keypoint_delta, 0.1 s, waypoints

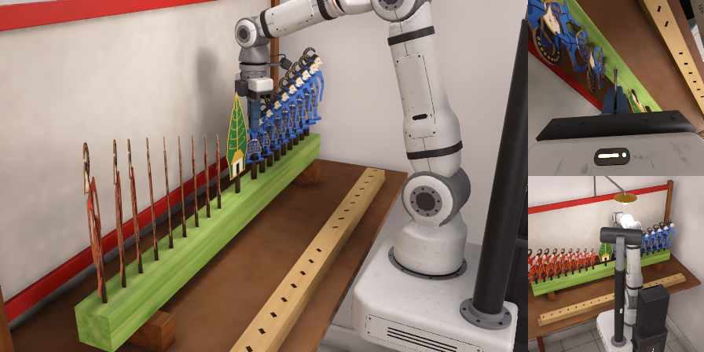R -23 391 1303, 0 100 -1, 51 -1 -86, 2. Base. Camera 1468, 0 38 93, 100 0 0

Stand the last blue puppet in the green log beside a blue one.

R500500500490501518510500483
